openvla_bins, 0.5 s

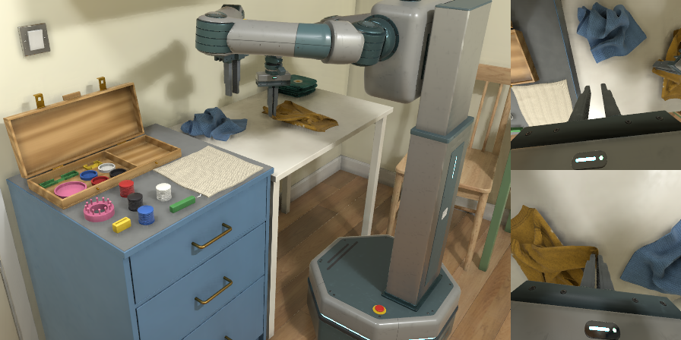R 67 -229 2031, -1 89 46, -98 7 -17, 5. L -81 -279 1786, -2 89 46, 63 -35 69, 26. Base. Camera 1548, 1 -89 -46

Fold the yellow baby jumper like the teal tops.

129 123 128 129 112 118 13 128 128 128 128 128 128 51 128 128 128
